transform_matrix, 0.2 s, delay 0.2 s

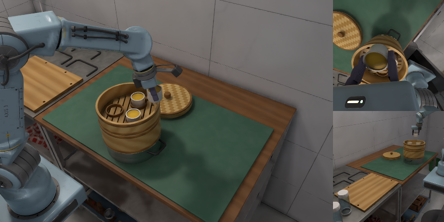R 450 -229 286, 15 -17 -97, -76 -65 0, 49. Camera -89 -676 865, 59 44 -68, 58 -81 -3
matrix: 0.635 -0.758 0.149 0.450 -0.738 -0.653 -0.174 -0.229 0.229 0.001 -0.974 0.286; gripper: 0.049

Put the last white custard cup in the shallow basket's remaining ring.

matrix: 0.599 -0.789 0.137 0.411 -0.770 -0.615 -0.171 -0.137 0.219 -0.003 -0.976 0.292; gripper: 0.039
